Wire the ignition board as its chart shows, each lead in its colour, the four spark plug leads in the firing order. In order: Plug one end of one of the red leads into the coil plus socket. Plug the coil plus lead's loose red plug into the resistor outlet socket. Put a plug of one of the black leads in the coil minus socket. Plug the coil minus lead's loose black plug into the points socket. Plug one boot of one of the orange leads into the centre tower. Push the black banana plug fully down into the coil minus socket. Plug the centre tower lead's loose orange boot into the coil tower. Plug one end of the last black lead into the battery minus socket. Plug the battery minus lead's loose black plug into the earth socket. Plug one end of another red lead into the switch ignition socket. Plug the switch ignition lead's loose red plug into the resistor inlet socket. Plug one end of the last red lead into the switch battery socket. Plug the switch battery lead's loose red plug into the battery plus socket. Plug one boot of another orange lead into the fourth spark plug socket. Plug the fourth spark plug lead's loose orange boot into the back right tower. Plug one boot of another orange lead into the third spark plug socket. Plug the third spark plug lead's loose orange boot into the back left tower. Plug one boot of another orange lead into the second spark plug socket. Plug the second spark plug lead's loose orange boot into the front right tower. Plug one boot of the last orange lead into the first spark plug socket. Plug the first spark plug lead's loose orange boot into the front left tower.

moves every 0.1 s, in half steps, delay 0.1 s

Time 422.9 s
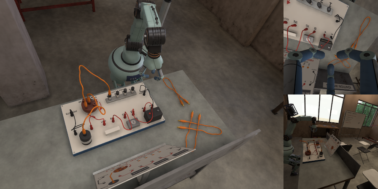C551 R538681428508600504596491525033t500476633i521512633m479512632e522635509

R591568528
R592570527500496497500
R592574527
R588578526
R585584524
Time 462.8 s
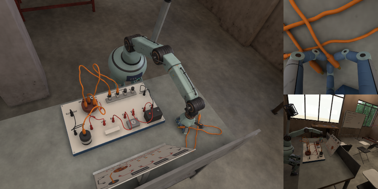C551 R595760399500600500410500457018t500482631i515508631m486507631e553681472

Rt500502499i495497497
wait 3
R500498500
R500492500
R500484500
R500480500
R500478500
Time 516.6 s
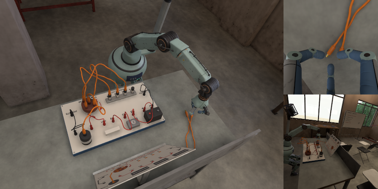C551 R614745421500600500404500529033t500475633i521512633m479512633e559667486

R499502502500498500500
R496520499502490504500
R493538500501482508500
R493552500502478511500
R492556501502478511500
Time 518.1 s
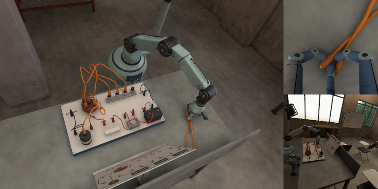C551 R611759421491600500401491511021t500481630i516509629m485508629e562673483

Rt500503500i497498500m502499500
Ri497498500m502498499
Ri496498500m503498499
Rt500503499
Ri496497499m503498499
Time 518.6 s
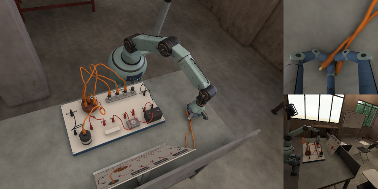C551 R611759421491600500401491511017t500483631i514509630m487508630e562673483

R500504500
R500498500
R500492500
R502486501t500504499i496497499m502497499
R502482501i498498499m502498499
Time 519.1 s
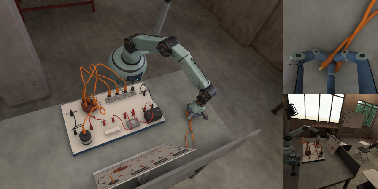C551 R611758421491600501401491511016t500483631i513508630m488508630e562673483

R500478500t500503499i498498499m501498500
R498474499
R500474500
R499478502
R500484500
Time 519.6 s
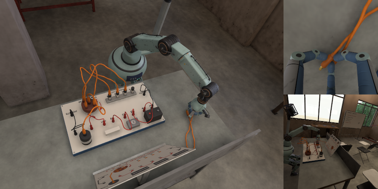C551 R611752421491600501401491511015t500483632i512509631m488508631e561671484

R500490500
R500494500
hold
hold
hold
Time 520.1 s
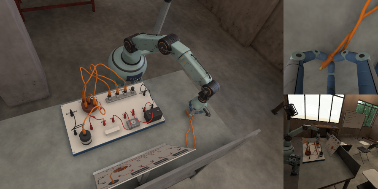C551 R611750421491600501401491511015t500483632i512509631m488508631e561670485

R499488502500494500500t500506497i495496497m504496497
R497470500500486497500t500509495i491493493m509494494
R496446502498476496500t500510494i490493492m509493493
R492428504498466496500t500510495i491492493m508493494
R490412507499456494500t500510495
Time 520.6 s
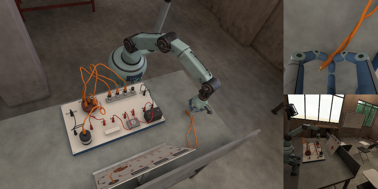C551 R611743421493600500400493501012t500484631i510509631m491508630e559666486

R487402508499446494500t500511494i491491492m507492494
R487404510498438496500t500512493i490490490m508491492
R488414513497432498500t500513493i488489489m509489491
R488424516497430498500t500514492i488488488m510489490
R487428518497428500500
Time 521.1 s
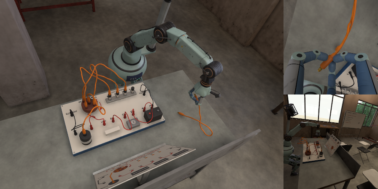C551 R608718424499600496414497450011t500484631i509509631m492508630e553655493

R487430518494426501500
R487432518494426501500
R486432519494426501500
R487432518492426501500t500513492i489487488m508488490
R488432516489428502500
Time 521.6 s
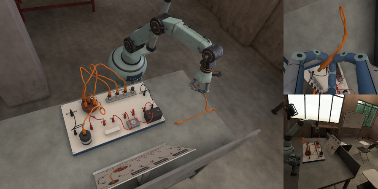C551 R604699429504600492466494406010t500485631i509509631m493509630e546647500

R489434514483428502500
R490436513478430503500
R493438510475432504500m507487491
R497440508471434506500
R498440506465434506500
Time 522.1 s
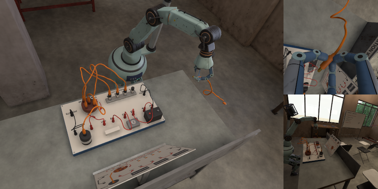C551 R602681432511597479532477408010t500484631i509509631m493509630e539639509

R497440508464436508500
R495440506462438511500
R496442505460440513500
R498442506459440514500
R499440504457442518500i490486488m506487491
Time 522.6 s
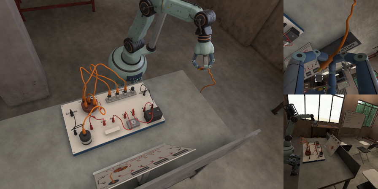C551 R601665433523587457579458456010t500484631i509509631m493508630e529632521

R496442505456444522500
R498444503455446524500
R498448503456450522500
R499468502473470512500
hold
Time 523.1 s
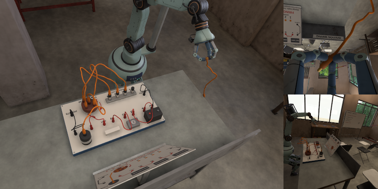C551 R601649433535571439594470519010t500484631i509509631m493508630e519629530

hold
R500500500500500500500
hold
hold
R500478500479480512500i491486489m505486492
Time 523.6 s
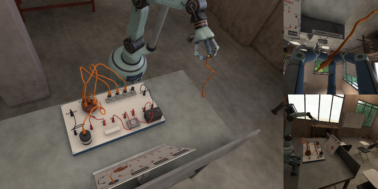C551 R601647433537569438593473525010t500484631i509508631m493508630e519628531

R498456499458460523500
R497446500448456529500
R498448499447458530500
R500450497448460533500
R496452499446464535500
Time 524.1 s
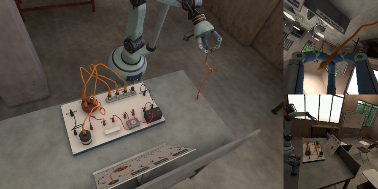C551 R601636433546553429582506557010t500484632i509508631m492508630e513627536

R493468502453470540500
R490484507457474548500
R486504512465478554500
R481520516472484561500
R478536516478488566500
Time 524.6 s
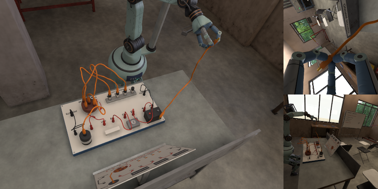C551 R599629434548541423549560563010t500484632i509508631m492507630e508627540

R478546519482490571500
R477550518483490572500i492485489m504486492
R476550515487490570500
R476552512490488573500
R478550509493486572500
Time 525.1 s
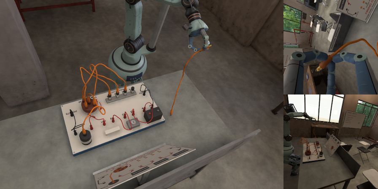C551 R591642438526552419491585552010t500483632i508508631m492507631e506627539

R480552507496486572500
R477554508498488573500
R471558508502490571500
R463562512506494572500t500515491i494485489
R454568515510500573500
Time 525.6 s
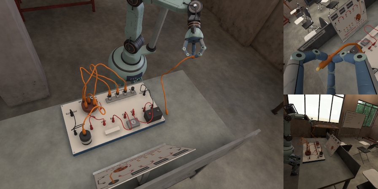C551 R584657441498557418433560544010t500483632i508508631m492507631e510628535

R444572518512504571500
R436576519512510564500
R426578519512514557500
R418576519511518548500
R414574518507520540500
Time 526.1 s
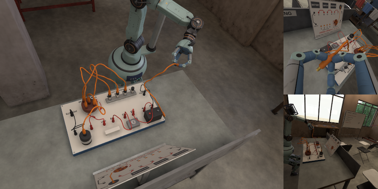C551 R566676446459552425414504550010t500483632i508507630m491506631e516628531

R411572516504522531500
R406572515502524524500
R408570513500524520500
R410570510496522515500i495486490
R417566508494520511500
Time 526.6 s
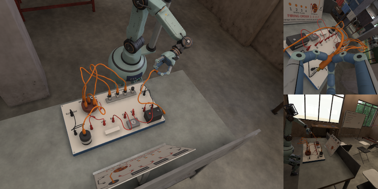C551 R541695450432538438428478566010t500483632i508507630m491506631e520629530

R421564506491518508500
R426562502488516503500
R432560501486514502500
R438556499489512502500
R448550496492510501500
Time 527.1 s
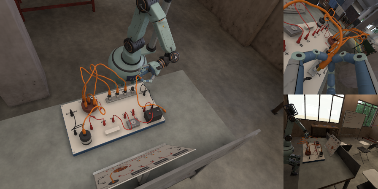C551 R519712452420527446441480578010t500483632i508507630m491506631e526631524

R461542496493506500500
R474532495496504499500
R485522496
R492514497
hold
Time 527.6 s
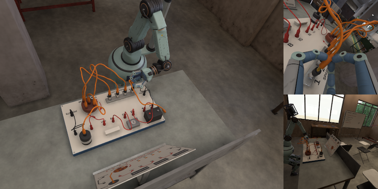C551 R509723451417524449445484582010t500483632i508507630m491506631e531634516

hold
hold
R500500500502500504500
R499502502504500511500
R499504502504500511500i496486491m505487491
R499504502504500508500
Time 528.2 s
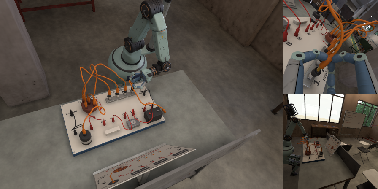C551 R509724451416522450446481582010t500483632i508507630m491506631e532635514

R496506502502500507500
R494508501
R496508499
R497508500
hold
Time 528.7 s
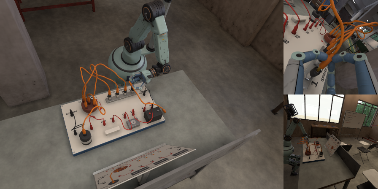C551 R508725451415518450447477581010t500483632i508507630m491506631e534637511

hold
Rt500514492i497487493m504488493
Rt500515491i496487492m505488492
Rt500514492i497487493m504488493
R503500502t500510495i500491496m501492496
R506498505t500508496i502493498m499494498
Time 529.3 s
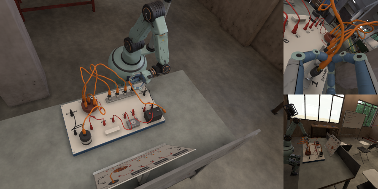C551 R508726451415519450447477582010t500483632i508507631m491506631e535637511

R509498504
R509500504t500510495i495495495m505496495
R509500504t500509496i496496496m505496496
R508500506i496495496
R510500507t500510495i495494496m506494495
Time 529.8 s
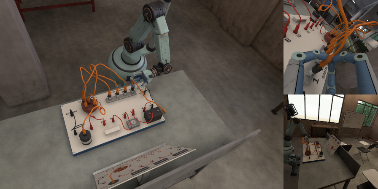C551 R510725452415518450447477582011t500483633i509508630m491508631e535637511

R511500506501500498500
R508500503504500495500
R502500501504500491500
R500500500503500492500
R502500501502500497500
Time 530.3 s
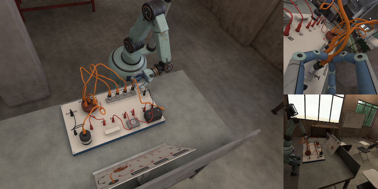C551 R511725453416523451446478581011t500484634i509508630m491508632e534636513

hold
hold
hold
R502502501t500516490i488490490m512489488
Rt500523483i480485480m520485478
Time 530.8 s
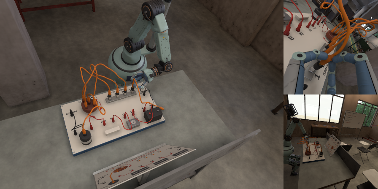C551 R511725453416524451446477581011t500484634i509508630m492508632e534635514

R502504501t500525480i477483475m523483473
R502508501t500526479i477483474
R502510501
R502510501
R500512503
